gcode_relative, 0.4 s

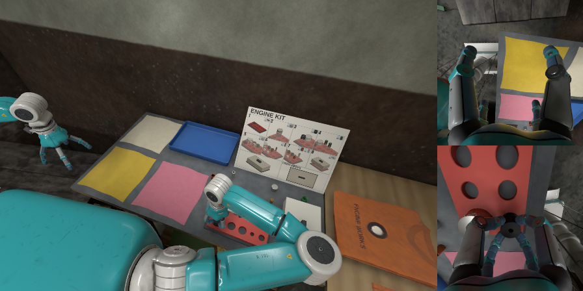R 288 -326 48, 0 -1 -100, -58 81 -1, 29, tips 0 -20 123, 21 0 123, 0 22 123, -21 0 123. L 343 268 203, 1 0 -100, 71 70 0, 126, tips 0 73 123, 73 0 123, 0 -73 123, -73 0 123. Base. Camera -24 -373 782, 68 12 -72, 20 -98 3

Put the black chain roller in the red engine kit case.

T1 G91 G1 X1.2 Y-0.5 Z-0.2 A0.0 B0.0 C0.0 S13.7
